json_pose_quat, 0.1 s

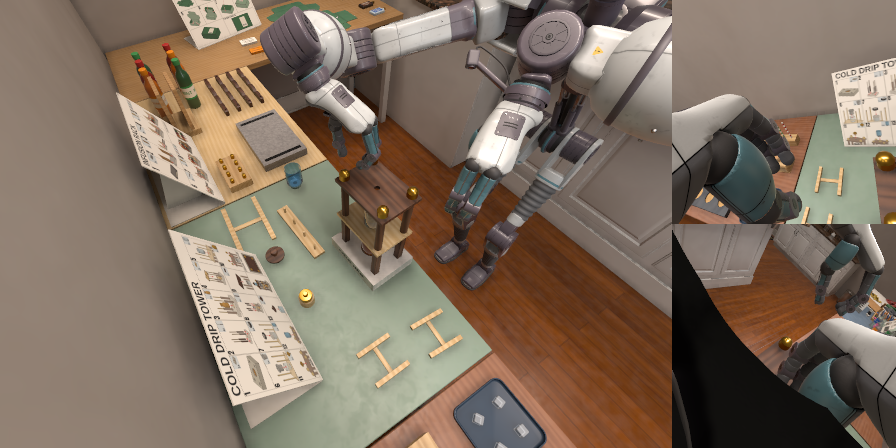R 736 -107 370, 0 1 -100, -33 94 1, 34, tips 22 31 153, 34 85 155, 9 85 154. L 677 138 410, 18 -1 -98, -85 -50 -15, 34, tips 21 -31 154, 33 -85 155, 9 -85 154. Base. Camera 1063 317 861, -31 -49 -82, -81 58 -4
{"right": {"position": [0.736, -0.107, 0.370], "rotation": [0.001, -0.170, 0.985, 0.007], "gripper": 0.034, "thumb": [0.022, 0.031, 0.153], "index": [0.034, 0.085, 0.155], "middle": [0.009, 0.085, 0.154]}, "left": {"position": [0.677, 0.138, 0.410], "rotation": [0.041, -0.863, 0.497, -0.081], "gripper": 0.034, "thumb": [0.021, -0.031, 0.154], "index": [0.033, -0.085, 0.155], "middle": [0.009, -0.085, 0.154]}, "base": [0.000, 0.000, 0.000]}

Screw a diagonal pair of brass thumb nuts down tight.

{"right": {"position": [0.746, -0.107, 0.364], "rotation": [0.002, -0.251, 0.968, 0.003], "thumb": [0.021, 0.031, 0.153], "index": [0.033, 0.086, 0.155]}, "left": {"position": [0.676, 0.130, 0.410], "rotation": [0.036, -0.891, 0.447, -0.070], "thumb": [0.022, -0.031, 0.153], "middle": [0.009, -0.086, 0.154]}}
